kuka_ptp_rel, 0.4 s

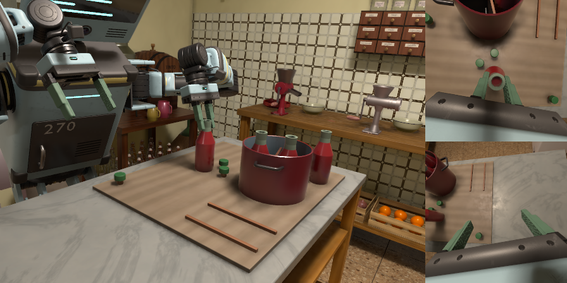R joints 141 40 -75 124 -94 90 65, 472 -109 241, 54 20 -82, 34 -94 0, 105. L joints 123 59 -67 129 -94 100 67, 456 250 153, 37 -1 -93, -3 -100 0, 30. Torso joints 352. Base. Camera 1127 -397 393, -67 68 -30, 70 72 6

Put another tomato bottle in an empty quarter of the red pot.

R: PTP_REL {A1 0.02, A2 0.06, A3 0.03, A4 0.10, A5 0.03, A6 0.01, A7 0.05}
L: PTP_REL {A1 2.83, A2 -1.51, A3 1.88, A4 -2.90, A5 3.00, A6 2.86, A7 -1.07}
L: GRIP(0.1)
